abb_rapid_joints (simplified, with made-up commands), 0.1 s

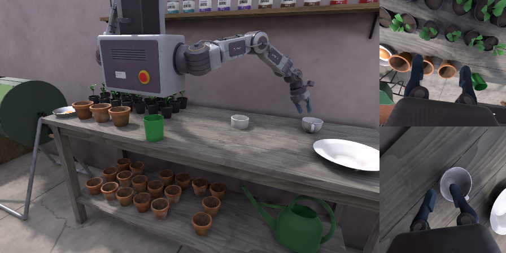R joints 112 33 -14 56 15 -28 -21, 451 -599 902, 16 -43 -89, -43 -84 33, 27. L joints 170 -18 -42 133 -30 -47 -19, 260 321 1074, 0 0 -100, 0 -100 0, 72. Torso joints 479. Base. Camera -698 -571 1223, 82 43 -38, 46 -89 0
T_ROB_R: MoveAbsJ [111.7,33.0,-14.3,56.2,14.8,-28.4,-20.9], v10, fine, tool0;
T_ROB_R: g_MoveTo 27.0;
T_ROB_L: MoveAbsJ [170.1,-17.9,-42.5,133.3,-30.0,-47.4,-18.7], v10, fine, tool0;
T_ROB_L: g_MoveTo 72.0;
Set_torso [479.3];
Set_base [0.0,0.0,0.0];

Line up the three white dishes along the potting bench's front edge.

T_ROB_R: MoveAbsJ [106.1,34.3,-12.4,53.7,13.2,-26.3,-19.7], v300, fine, tool0;
Set_base [-0.1,0.0,0.0];
